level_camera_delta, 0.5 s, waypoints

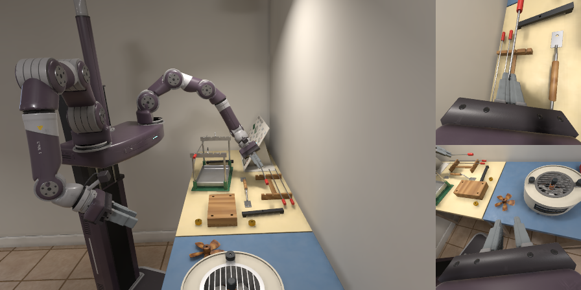R -271 413 644, 72 64 27, 36 0 -93, 26. L 187 503 1214, 47 70 -53, -83 56 1, 4. Base. Camera 631, -2 30 95, 100 5 0

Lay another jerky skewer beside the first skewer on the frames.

R500500500 L372352518499505501496 B500500500
